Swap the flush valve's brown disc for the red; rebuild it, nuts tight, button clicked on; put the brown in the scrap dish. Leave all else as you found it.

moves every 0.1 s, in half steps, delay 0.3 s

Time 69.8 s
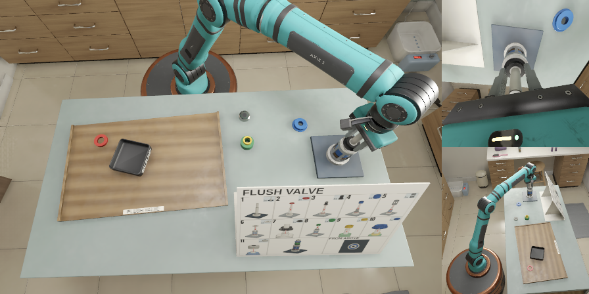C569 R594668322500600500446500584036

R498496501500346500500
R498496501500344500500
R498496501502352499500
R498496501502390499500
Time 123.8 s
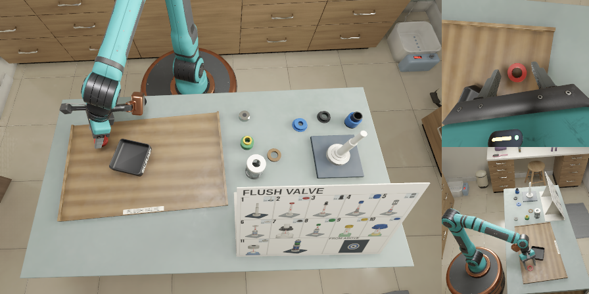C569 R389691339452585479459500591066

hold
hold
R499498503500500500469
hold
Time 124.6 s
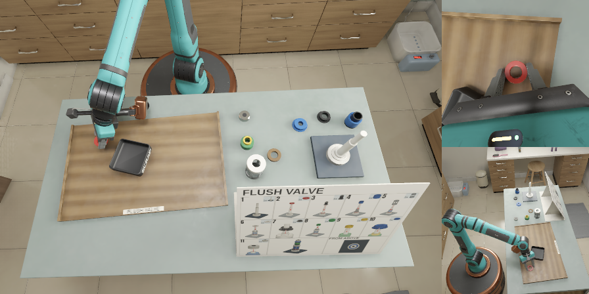C569 R389696339452585479459500591045

R504476502498498501500
R512452500498494501500
R547422497500486500500
R587406494500476500500
R628404491500470500500
R653412487500468500500
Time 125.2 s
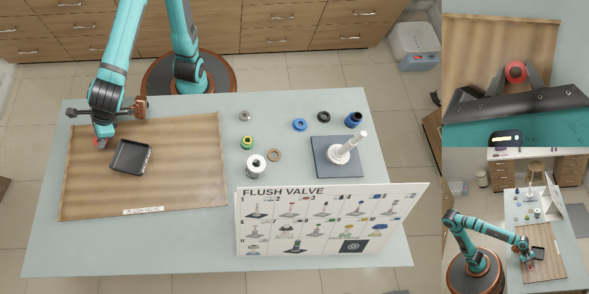C569 R390693338453585478458500591045

R668422485499468498500
R677430484499468498500
R680438485499470498500
R683440485499470498500
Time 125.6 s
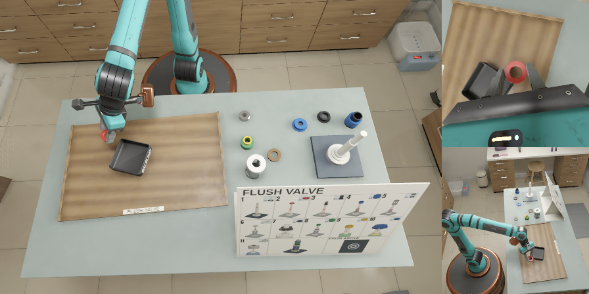C569 R408679337456585472445499583045

R684446484499470498500
R686448486499470498500
R686452486501472497500
R687454485501472497500
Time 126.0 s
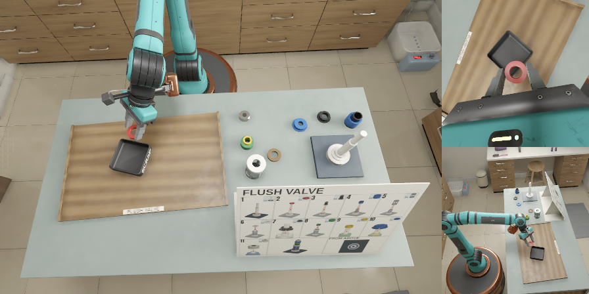C569 R435669334461585465433499574045

R687456485502472499500
R689456484500472500500
R689458484499472498500
R690460486499472498500
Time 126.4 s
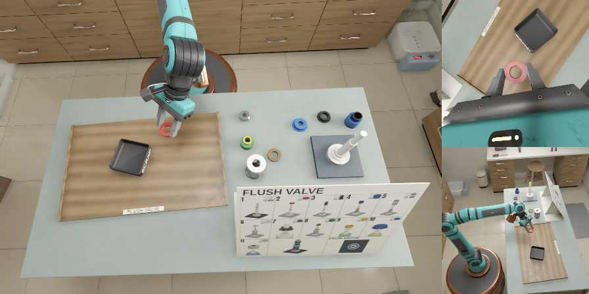C569 R464662331467585460422499563045

R688460487499472498500
R690462486499472498500
R690464486499472498500
R689466484499472498500
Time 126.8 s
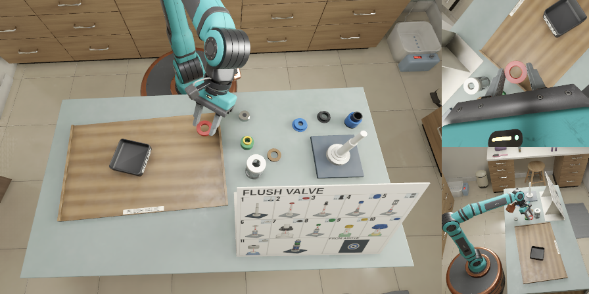C569 R492655329473585455414499551045

R690466486502472499500
R690468486502472499500
R692468485500470500500
R692472485499470498500
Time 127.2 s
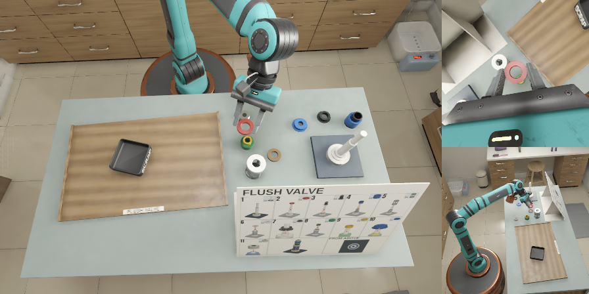C569 R521650327479585452408500539045

R692474485499470498500
R692476485499468498500
R692478485499466498500
R690484486499464498500
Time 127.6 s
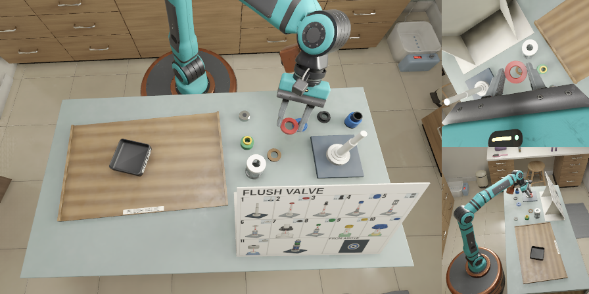C569 R550645324487585450403499524045

R668494488499464498500
R638506489499466498500
R589522493499474498500
R549534496
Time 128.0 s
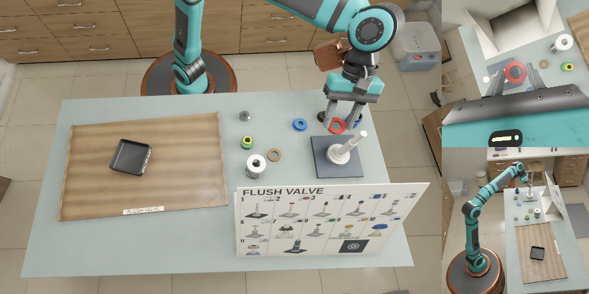C569 R579642322496586448400499507045

R518530499
hold
hold
hold
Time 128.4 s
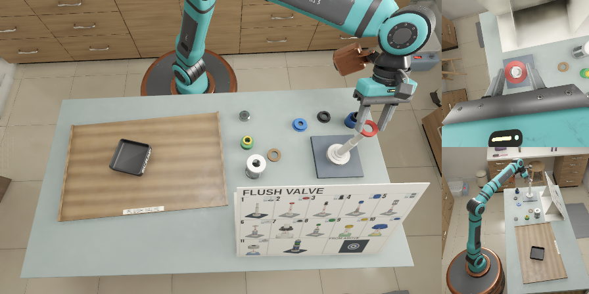C569 R594645321503585448400500494045

hold
hold
hold
hold
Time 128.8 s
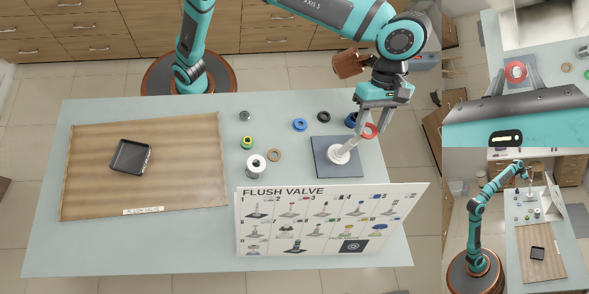C569 R594647321503585448400500493045

hold
R495498499
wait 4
R497500502
R497504502
R497520502
R497536502
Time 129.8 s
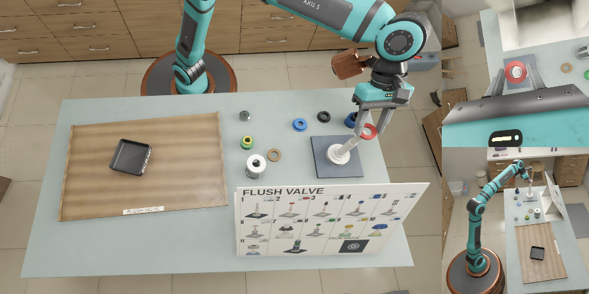C569 R594647321503585448400500493045

R497556502
R497566502
R497568502
R497560502
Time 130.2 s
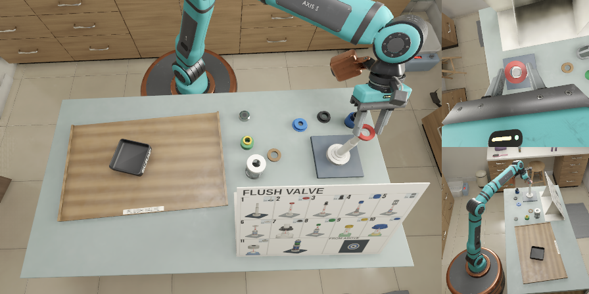C569 R594651321503585448400500493045

R497546502
R498536501
R498532501
R498536501
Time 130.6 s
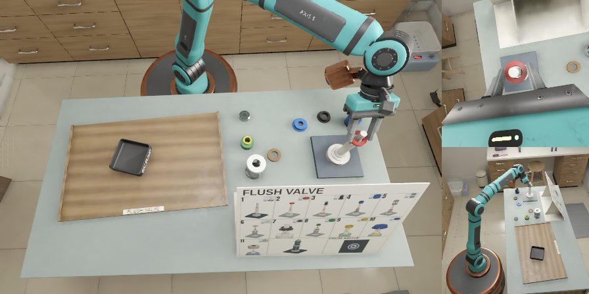C569 R594661321503585448400500493045

R498546501
R497560502
R497570502
R497576502
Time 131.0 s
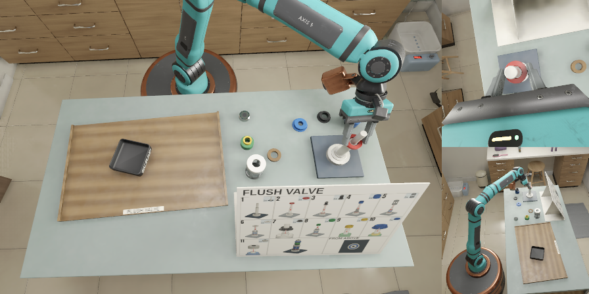C569 R594667321503585448400500493045

R498574501
R498566501
R498550501
R498534501
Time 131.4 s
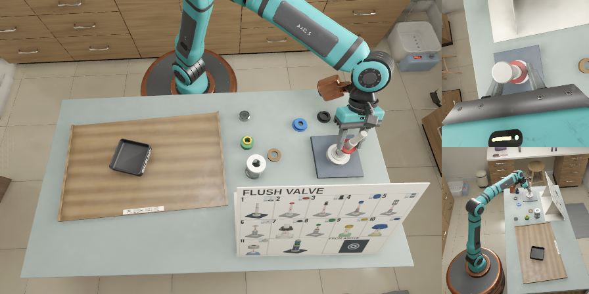C569 R594678321503585448400500493045

hold
hold
hold
hold
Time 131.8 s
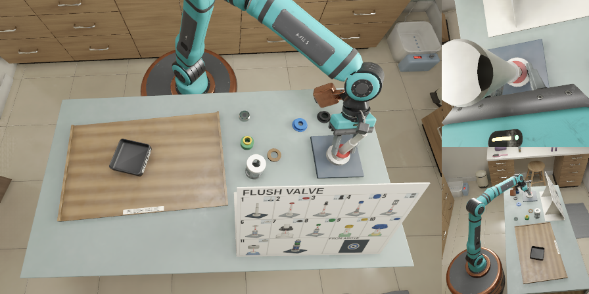C569 R594686321503585448400500493045

R496498500500500500521
hold
hold
R498498501
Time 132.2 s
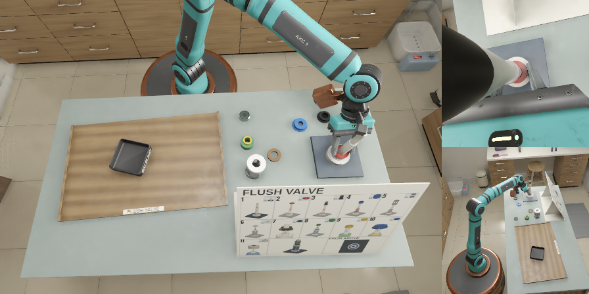C569 R594687321503585448400500493053

R499496503
R498486515
R496474533
R494454560
R496440582500500500490
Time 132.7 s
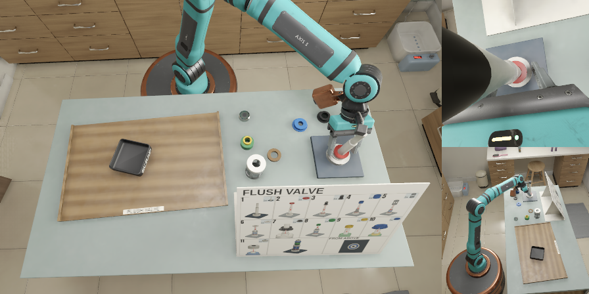C569 R594687321503585448400500493066

R510438594
R531448598500500500500
R563464597497500499500
R589480598
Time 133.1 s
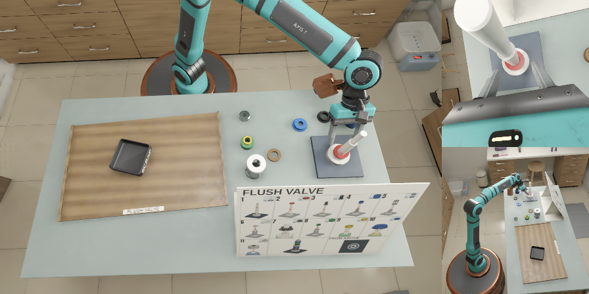C569 R593680332503585448400500493056

R597498591497500499500
R591516578497500499500
R563532553
R534536529
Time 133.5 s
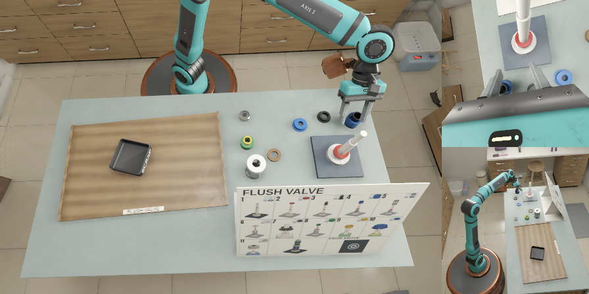C569 R605675347503585447400500494056

R512528512
hold
hold
R498500501
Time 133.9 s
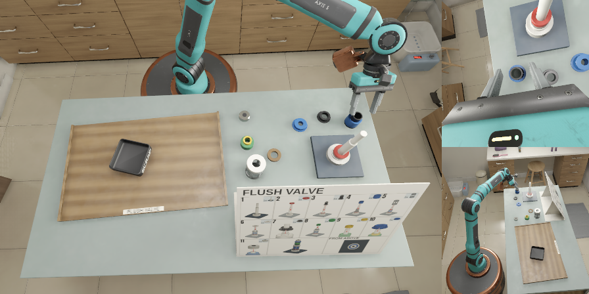C569 R613681353503584446400500494056

hold
hold
R498514501
R498530501
R498540501
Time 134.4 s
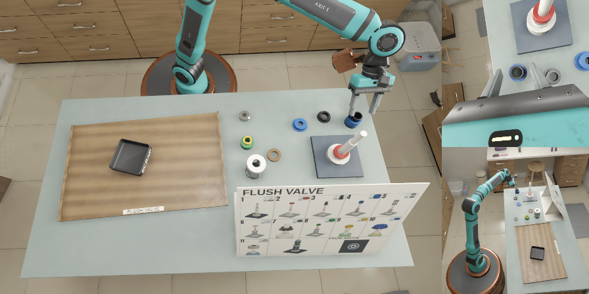C569 R613682353503584446400500493056

R497536499
R496524500
hold
hold
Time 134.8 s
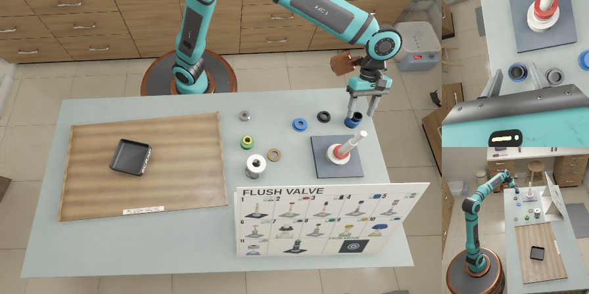C569 R613687353503584446400500493056

R498498501500498500465
hold
hold
hold
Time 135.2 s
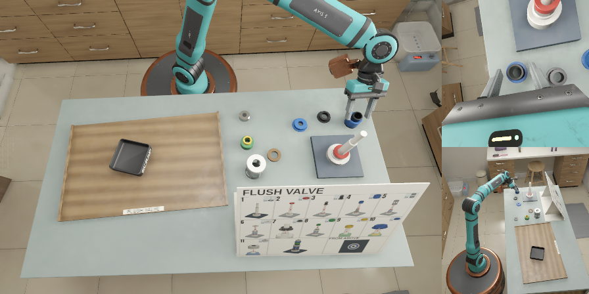C569 R613689353503584446400500493046

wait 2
R497472499
R495442496
R488396484
R477360470
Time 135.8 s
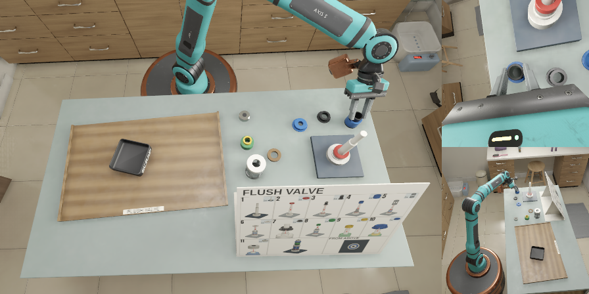C569 R613688353503584446400499493032

R466338451499502498500
R455334434
R448338417
R441344407
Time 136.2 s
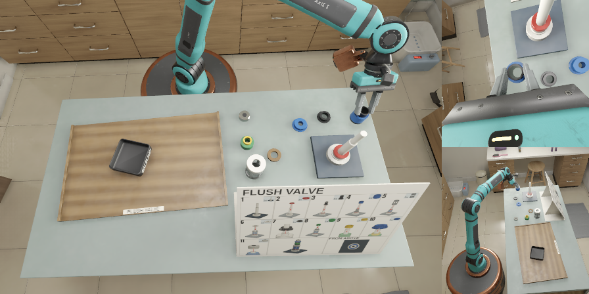C569 R611671350504584446400500493032

R435352397
R430366392
R436398401
R445438416
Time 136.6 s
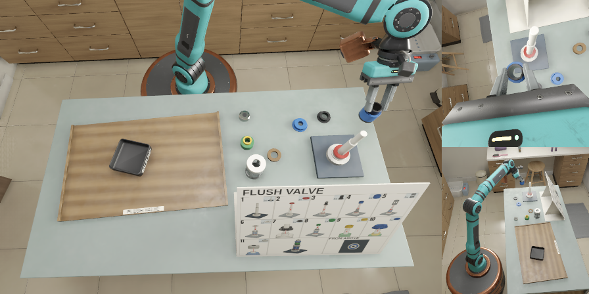C569 R603647336504584446400500493032

R464484445
R479516468498500501500
R491524489
R493516497
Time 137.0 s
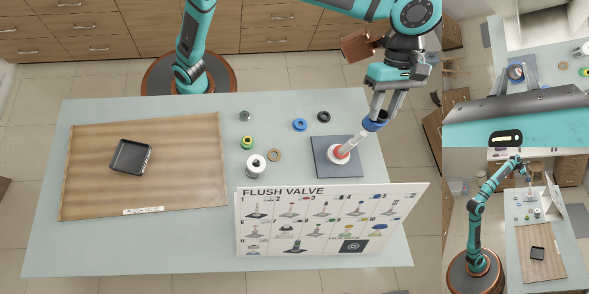C569 R595635322504584446400500493032

hold
hold
hold
R498498501
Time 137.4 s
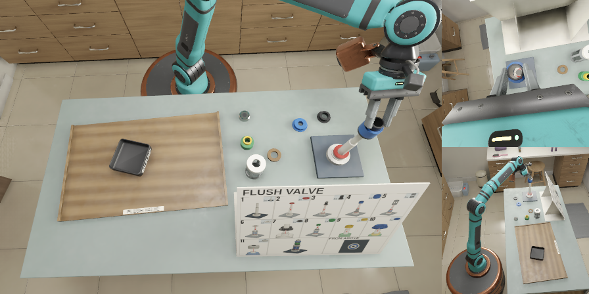C569 R594638321504584446400500493032

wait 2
R498500501
R498506501
R498522501
R498538501
R498558501
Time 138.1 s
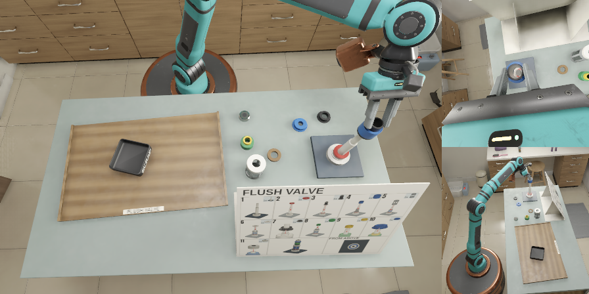C569 R594638321504584446400500493032

R497568502
R497570502
R497560502
R497546502
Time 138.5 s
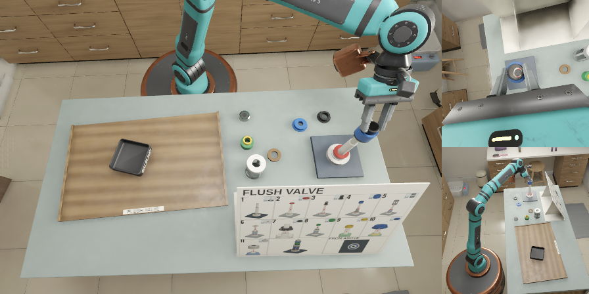C569 R594646321503584446400500493032

R497536502
R497540502
R498548501
R498568501
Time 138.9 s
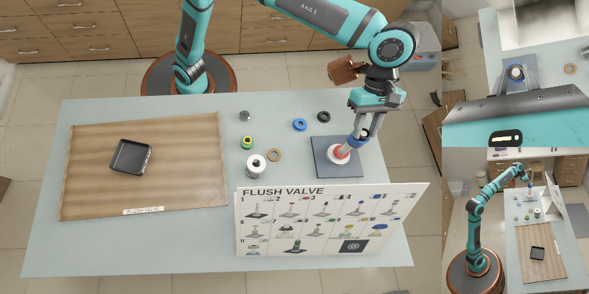C569 R594655321503584446400500493032

R498582501
R498584501
R498576501
R498556501
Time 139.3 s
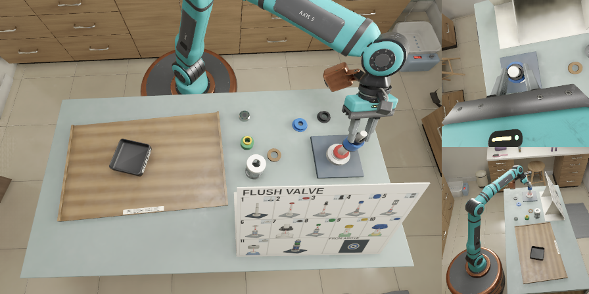C569 R594664321503584446400500493032

R498538501
hold
R498508501
hold
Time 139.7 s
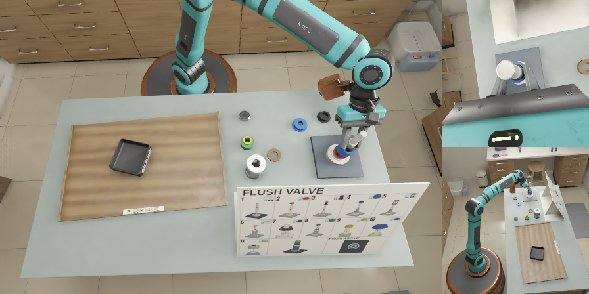C569 R594675321503584446400500493032

hold
R498500501500500500524
hold
hold
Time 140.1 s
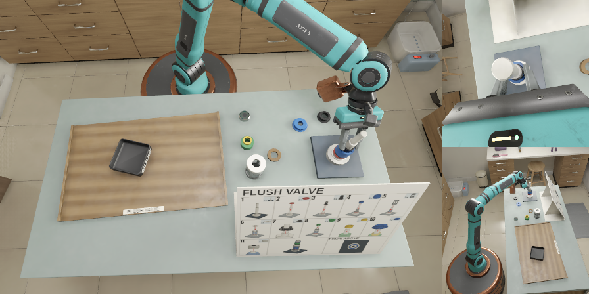C569 R594676321503584446400500493032

hold
R496488512
R494476529
R493458554
R493442577
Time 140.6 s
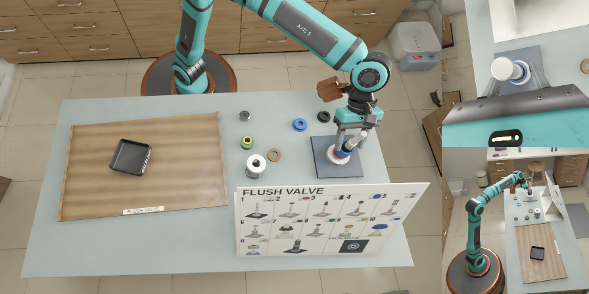C569 R594676321503584446400500493056

R477438577500500500522
R450444556
R411456519
R376468484
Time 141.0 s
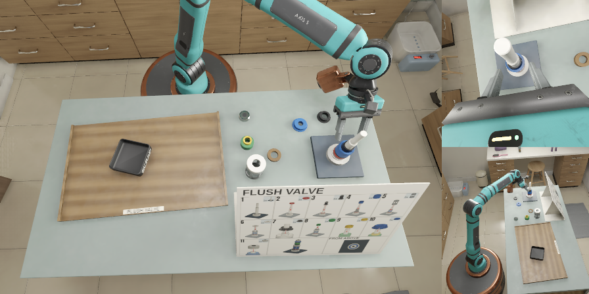C569 R593669331504584445400500493059

R350478460
R337488447
R330494439
R331498434
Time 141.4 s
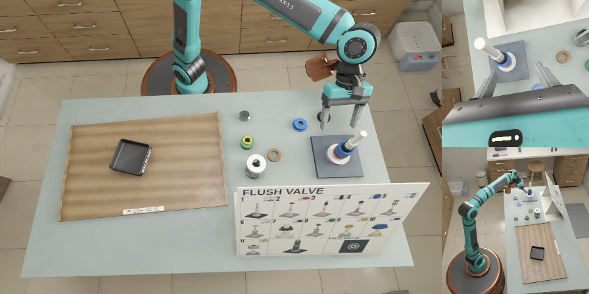C569 R577664331504584445400500493078

R330504432
R332508431
R338518432
R350528437
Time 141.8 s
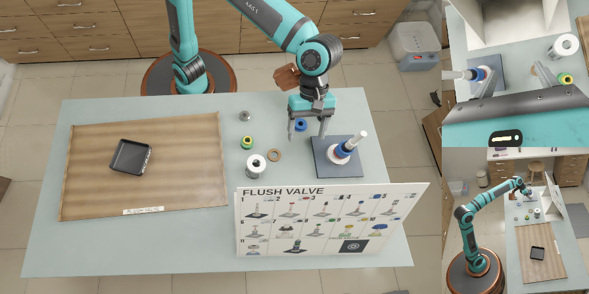C569 R552663321504584446400500493078

R380538449
R421548466
R459542483
R484528496
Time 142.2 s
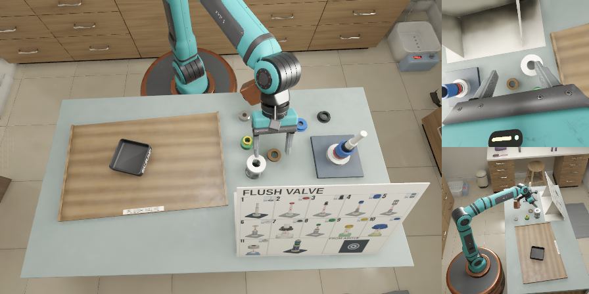C569 R529667311504584446400500493078

hold
R497504502500500500500
R499500503
hold
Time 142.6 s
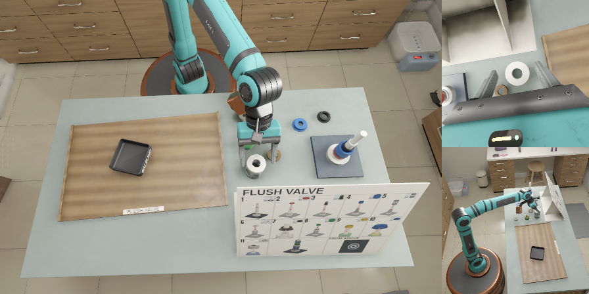C569 R524673309504584446400500493078

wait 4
R501498502
hold
hold
R501510502
R499522503
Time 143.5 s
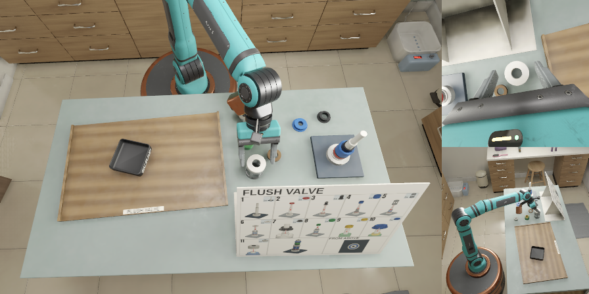C569 R524673309504584446400500493078

R499540503
R499550503
R499546503
R499536503
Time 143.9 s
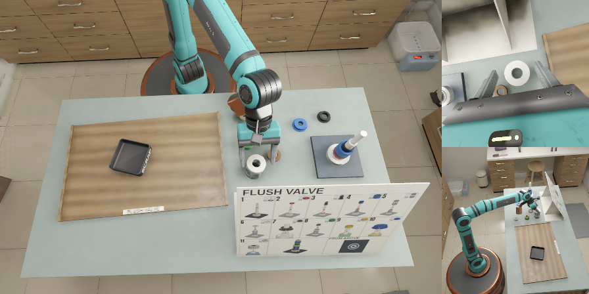C569 R524676309504584446400500493078

R499520503
hold
hold
R498498501500500500468
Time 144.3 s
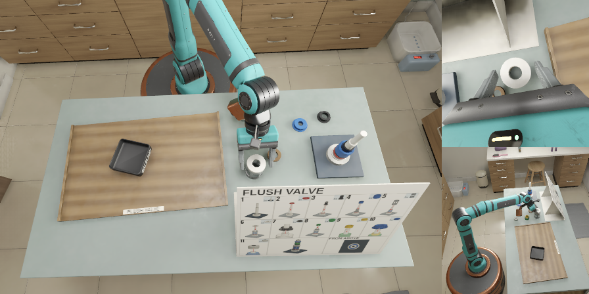C569 R524682309504584446400500493078

hold
hold
R501498502
hold
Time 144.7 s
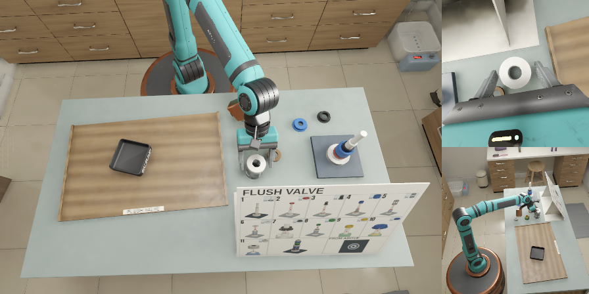C569 R524683309504584446400500493057

hold
R499474503
R504448502
R525406506
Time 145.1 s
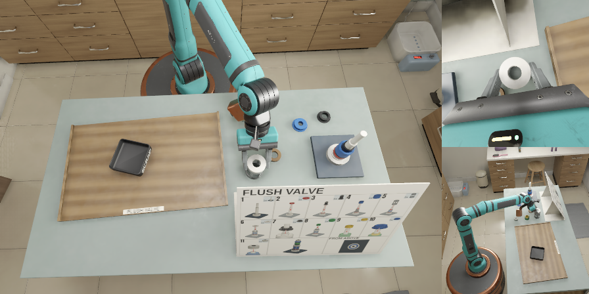C569 R524683309504584446400500493057

R551376511
R582362516
R605362519
R623372522
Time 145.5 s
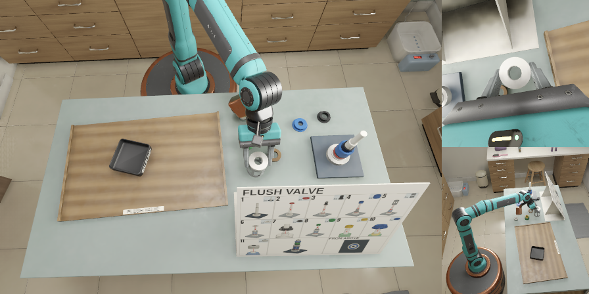C569 R527672309504584446400500493057

R634380524
R642388526
R648394528
R650402528
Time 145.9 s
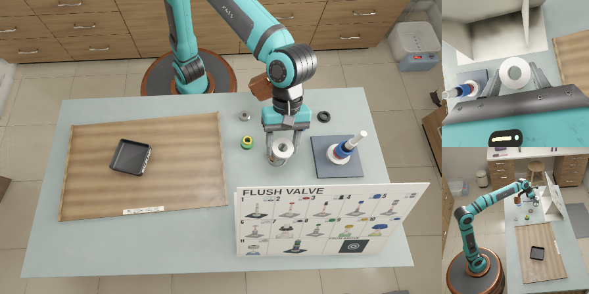C569 R544652312503584446400500493057

R655408528
R658416529
R658426529
R639450526
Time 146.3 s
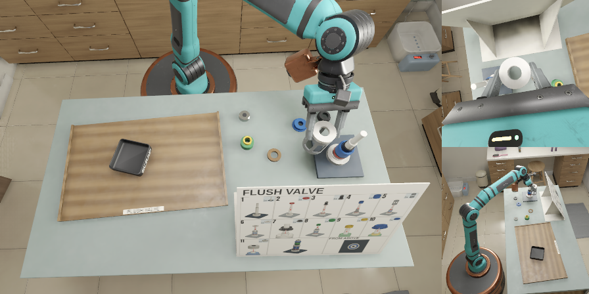C569 R567637316503584446400499493057

R613478521
R571508513
R537526508
R512526504
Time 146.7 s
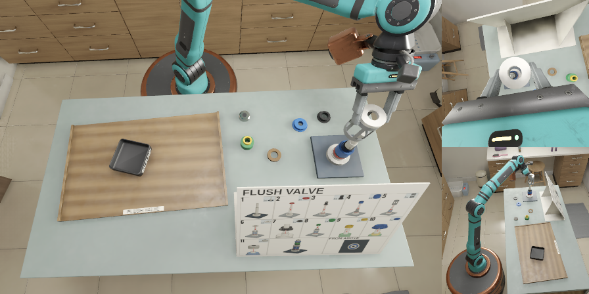C569 R589628320503584446400499493057

R501516502
hold
hold
hold
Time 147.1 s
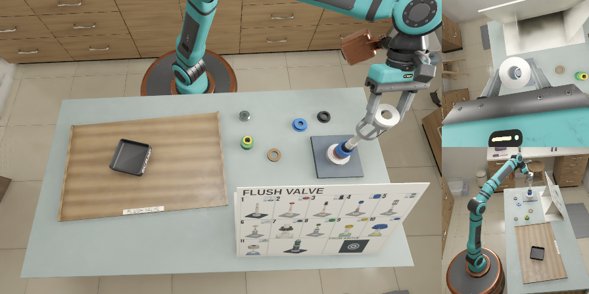C569 R594632321504584445400500493057

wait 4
R496496500
hold
hold
R495500499
R492506498
R492524498
R495544499
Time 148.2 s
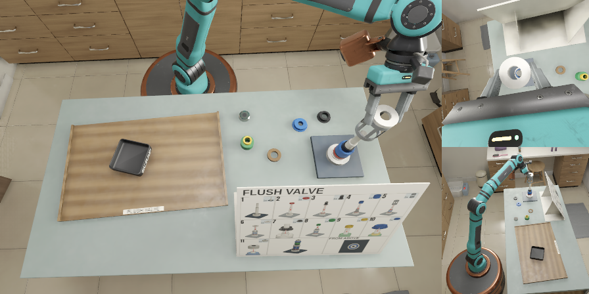C569 R594632321504584446400500493057

R496570500
R498590501
R498602501
R497606502
